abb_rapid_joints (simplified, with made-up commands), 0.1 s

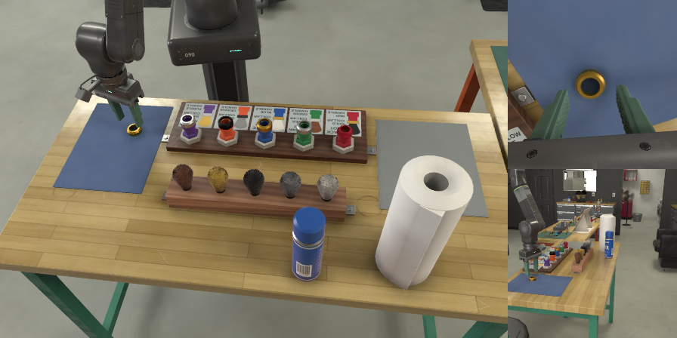R joints 24 47 107 0 26 6, 393 -221 821, 0 0 -100, -51 -86 0, 50. Torso joints 482. Camera 1212 88 1566, -64 -1 -77, 6 100 -6
MoveAbsJ [24.2,47.3,106.8,0.3,26.1,6.0], v10, fine, tool0;
g_MoveTo 49.5;
Set_torso [482.2];

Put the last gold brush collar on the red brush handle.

MoveAbsJ [24.1,47.3,106.9,0.1,26.0,6.4], v10, fine, tool0;
